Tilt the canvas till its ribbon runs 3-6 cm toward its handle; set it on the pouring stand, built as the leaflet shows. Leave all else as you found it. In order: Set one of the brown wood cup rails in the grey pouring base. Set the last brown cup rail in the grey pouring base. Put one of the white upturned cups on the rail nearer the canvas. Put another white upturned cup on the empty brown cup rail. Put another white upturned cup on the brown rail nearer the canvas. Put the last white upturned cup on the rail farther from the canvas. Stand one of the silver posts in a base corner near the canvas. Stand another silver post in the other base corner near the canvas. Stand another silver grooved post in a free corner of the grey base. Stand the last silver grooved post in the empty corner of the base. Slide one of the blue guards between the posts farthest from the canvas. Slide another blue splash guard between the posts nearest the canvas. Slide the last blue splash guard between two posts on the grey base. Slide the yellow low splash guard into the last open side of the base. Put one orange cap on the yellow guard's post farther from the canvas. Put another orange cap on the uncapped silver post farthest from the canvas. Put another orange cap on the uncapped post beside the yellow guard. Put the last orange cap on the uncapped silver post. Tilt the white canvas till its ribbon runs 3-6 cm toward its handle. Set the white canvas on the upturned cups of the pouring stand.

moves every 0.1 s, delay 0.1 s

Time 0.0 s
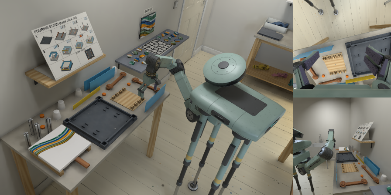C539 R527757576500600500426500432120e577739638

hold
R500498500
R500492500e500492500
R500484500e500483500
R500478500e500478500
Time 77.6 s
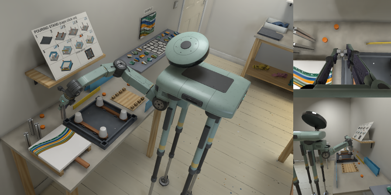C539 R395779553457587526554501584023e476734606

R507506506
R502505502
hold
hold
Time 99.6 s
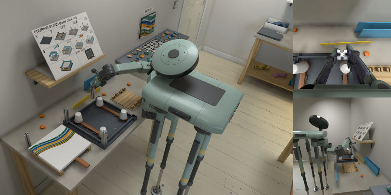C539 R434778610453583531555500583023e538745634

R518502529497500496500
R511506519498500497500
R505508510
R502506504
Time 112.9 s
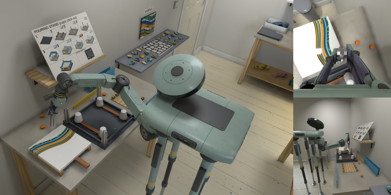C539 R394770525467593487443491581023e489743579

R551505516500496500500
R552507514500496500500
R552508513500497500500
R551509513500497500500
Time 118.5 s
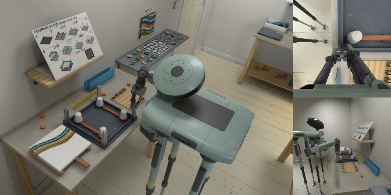C539 R508787578486597478416501555023e600753565

R500510500
R500507500
R500504500
hold
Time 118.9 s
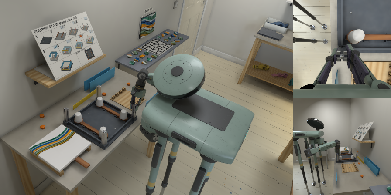C539 R508791578486597478416501555024e600755565

hold
R500501500500500500518
hold
hold
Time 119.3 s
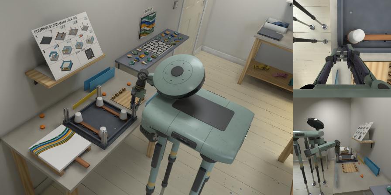C539 R509792578486597478417500555025e600755565

hold
hold
hold
R500496500
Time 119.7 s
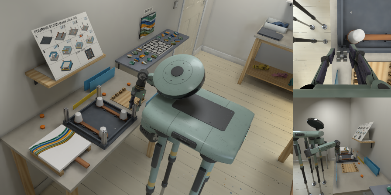C539 R508792578486597478416500555042e600756565

R500491500
R500485500
R500481500
R500477500
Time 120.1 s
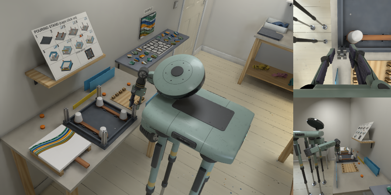C539 R508787578486597478417500555042e600754565

R500474500e497479497
R502477503e499472491
R506483508501499499500e500477491
R512492516502499499478e502491494
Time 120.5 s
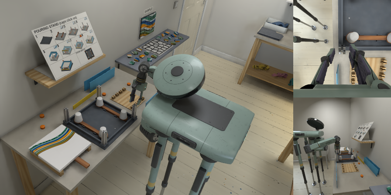C539 R509777579487597479416500555042e599745563

R519502526503500498500e505501495
R526509534504500498500e506498491
R531512538505500497500e507494488
R534512541505500496500e505497492
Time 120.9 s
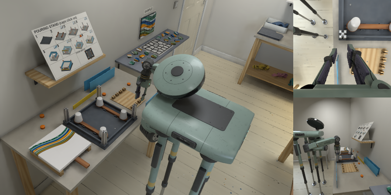C539 R518778592489598483416500554026e601742560

R534511542505499496500e504502496
R535511543506499496500
R534511542506499496500
R534510542506499496500e500496498
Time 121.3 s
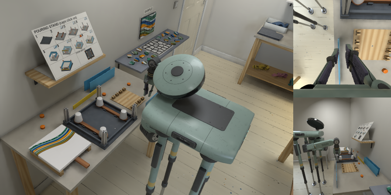C539 R533783610494599490415500553020e602743558

R533507540506500497500e498487496
R530506536505500497500e498492499
R523507528504499497500e498501503
R516510521504500498500
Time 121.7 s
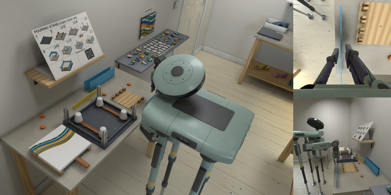C539 R546786627498600497415500553020e602741558

R508512511503500499500
R503509504
R500504501
hold
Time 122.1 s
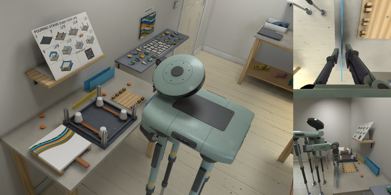C539 R549790631500600500415500553020e602743559

hold
R500500500
R500504500
R500511500
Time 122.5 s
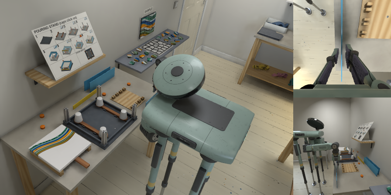C539 R549790631500600500415500553020e602743559

R500518500
R501524500
R501523500
R500517499
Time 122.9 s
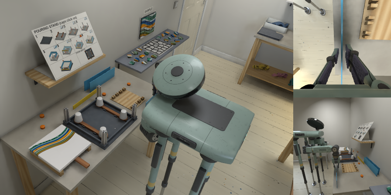C539 R549799631500600500415500553020e603747559

R500511499
hold
hold
R500499500500500500480
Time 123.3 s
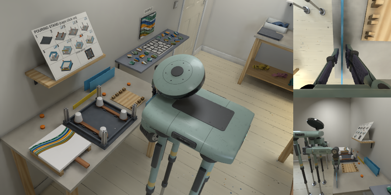C539 R549803631500600500415500553020e604749559

hold
hold
hold
hold
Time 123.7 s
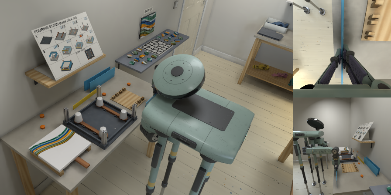C539 R549802631500600500415500553004e604749559

hold
hold
hold
hold
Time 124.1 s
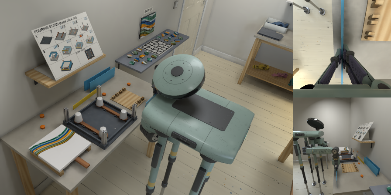C539 R549802631500600500415500553003e604749559

hold
R500493500
R499486500
R495480499500497500500
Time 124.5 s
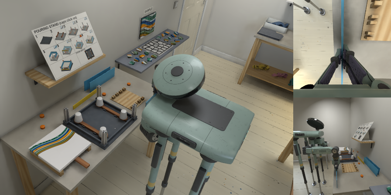C539 R549800631500600500415500553003e604749559

R491478498500493499500
R484480496500488499500
R478485495500484499500
R475489494499482499500
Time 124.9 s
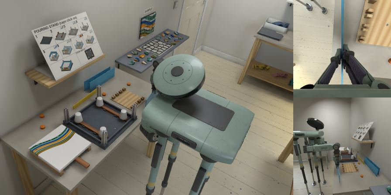C539 R544792630501600500409501540003e601745561

R474490494499482500500
R473489493499481500500
R473488493500481500500
R474487493500482500500
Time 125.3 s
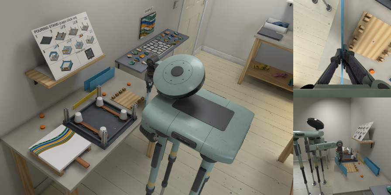C539 R532787627502600499401502513003e596743565

R474487493499482499500
R474487493499482499500
R473487493499481500500
R474486492499481500500
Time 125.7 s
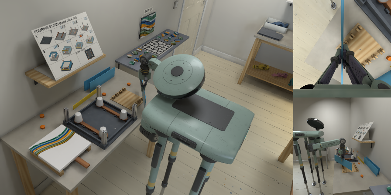C539 R521782623503600499401503485003e590741570

R473485492500481499500
R473486492499482499500
R472485491499481500500
R471485490499481500500
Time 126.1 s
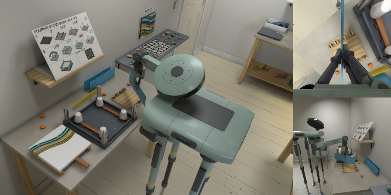C539 R509775619504600499410503457003e583738575

R470485488499482500500
R465483484499482500500e475489510
R462481481500482501500e474488509
R460482478500483502500e474491509
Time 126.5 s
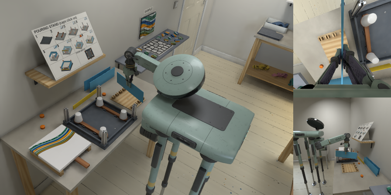C539 R495768613505600499425503434003e573735580

R460484476500484503500e475493508
R465489478500487503500
R472495482500491503500
R482502488500494502500
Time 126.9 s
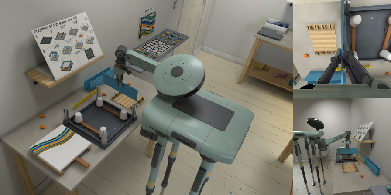C539 R479763603501600500442501419003e562732583

R490506493
R497505498500499500500
hold
hold
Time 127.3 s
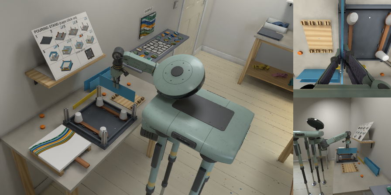C539 R475764600500600500445500416003e559733584

hold
R500502500500500502500
R500505500500500503500
R501507500500500503500
R501507500
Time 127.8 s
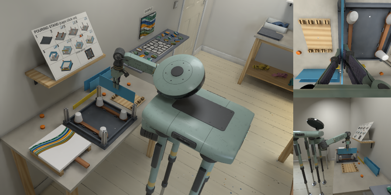C539 R475766600498600500445499416003e560734584

R501506499500500500500
R501506499
R501506499500500499500
R500506500
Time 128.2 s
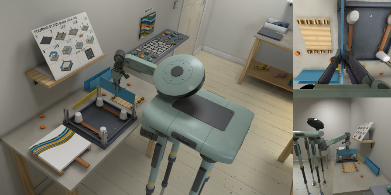C539 R476769600497600500445499416003e562736585

R499508501499500499500
R499512501499500498500
R499518500
R499523500
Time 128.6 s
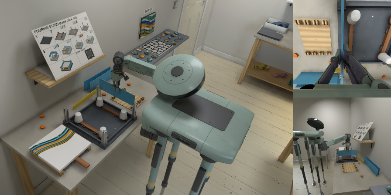C539 R475774600500600499445499416003e561737585

R500527500
R500530500e506512502
R500530500e505512502
R500528500e504512502
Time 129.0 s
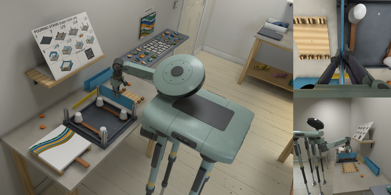C539 R475786600500600499445499416003e562743587

R501521500
R501514500
R500506500
hold
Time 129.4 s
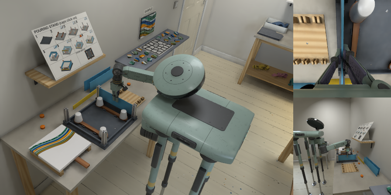C539 R475794600500600499445499416003e564747587

hold
R500501500500500500514
hold
hold
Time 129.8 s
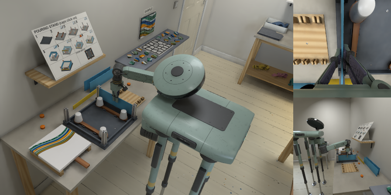C539 R475795600500600499445499416008e564747588

hold
hold
hold
R500497500
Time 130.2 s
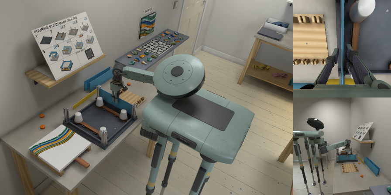C539 R475795600500600499445499416020e564747588

R500491500
R500485500
R500481500
R500478500
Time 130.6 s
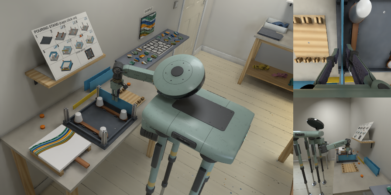C539 R475790600499600499445499416020e563746587

R500474500
R499475503499502500500
R499480507500506500500
R498489511500511500500
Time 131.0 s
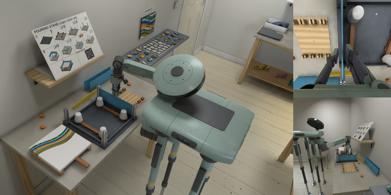C539 R475779601499600499443499418020e562741586

R498494516500515501500
R498497519500517501500
R498498519500517501500
R497499519500517501500
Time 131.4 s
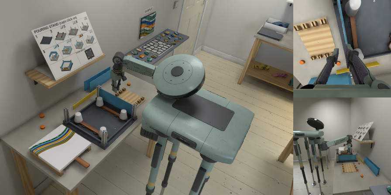C539 R474777608498600499426498433020e560738586

R496500520500518500500
R494500519500518500500
R493500517500517501500
R494501515500515501500
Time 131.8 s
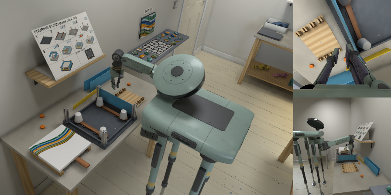C539 R472777616497600499411497455020e556737587

R493501512500513500500
R494501508500510500500
R496501505500506500500
R498501503500503500500
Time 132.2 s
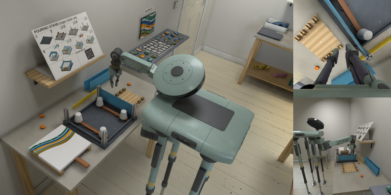C539 R469777621497600499404496471020e552737587

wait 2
R500500500
hold
B501498500
B505492500
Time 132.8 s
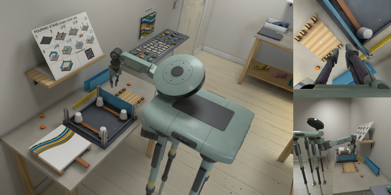C539 R469777621497600499404497473020e551737588

B510484500
B515476500
B519469500
B522465500
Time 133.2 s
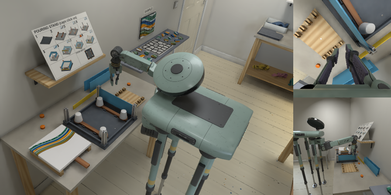C539 R469777628497600499404497473020e552737595

B522464501
B523463501
B522464500
B520467500
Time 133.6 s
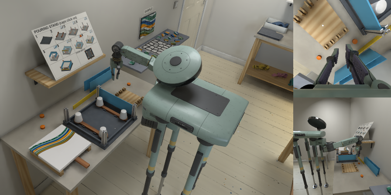C539 R469777647497600499404497472020e552737613

B517473500
B512480500
B508487500
hold
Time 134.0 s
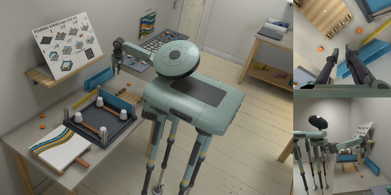C539 R469777661497600499404496473020e552737628

hold
hold
hold
hold
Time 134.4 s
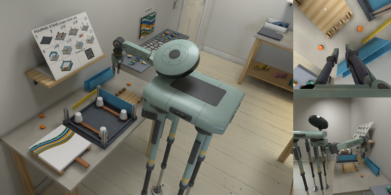C539 R469777662497600499404497472020e552737629

hold
hold
R497501503500502500500
R493502505500504500500
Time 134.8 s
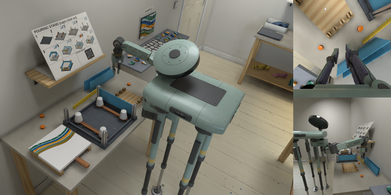C539 R469777663497600499404496473020e552737629

R490503506500508499500
R488504506500511499500
R485505508500514500500
R482507509500516500500
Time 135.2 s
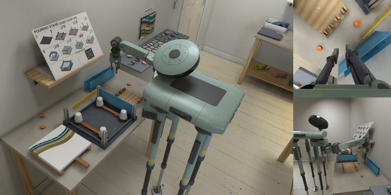C539 R464779665497600499401497486020e547736630

R481507510500517499500
R482506510500517499500
R481506510500518499500
R481507510500517499500
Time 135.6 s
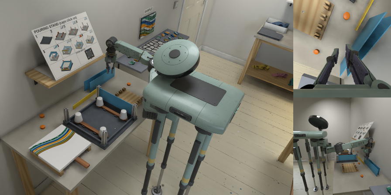C539 R456782670499600499401499512020e538737631

R481507511501517500500
R481506511501517500500
R483504510500516499500
R484504508500515499500
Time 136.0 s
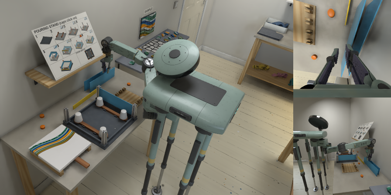C539 R448784674499600499407500538020e527738631

R486507507501513500500
R490509506501510500500
R494510504
R497510501500502500500
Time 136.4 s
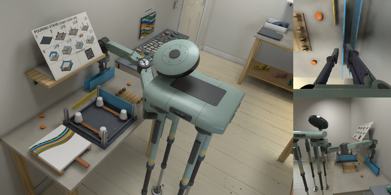C539 R442788677500600499415500553020e519740631

R499507500
hold
hold
hold
hold
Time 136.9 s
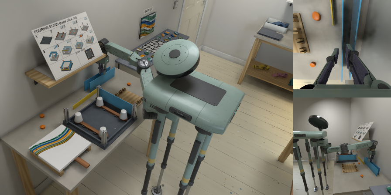C539 R442790677500600499416500554020e518742631

hold
hold
R500500499
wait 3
R500507501
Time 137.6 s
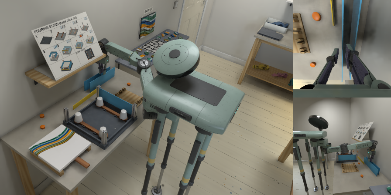C539 R442790677500600499416500554020e518742631

R500515501501501500500
R500522501
R500524500500500500500
R500521500
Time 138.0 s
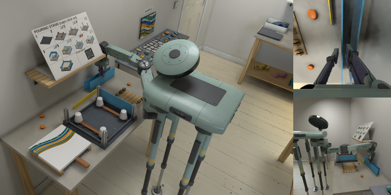C539 R442797677500600500416500555020e519744632

R500515500
R501507500
hold
hold
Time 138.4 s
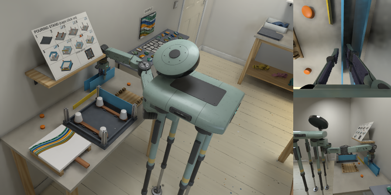C539 R442802677500600500416500555020e520747633

R499500500500500500480
hold
R500500500
hold
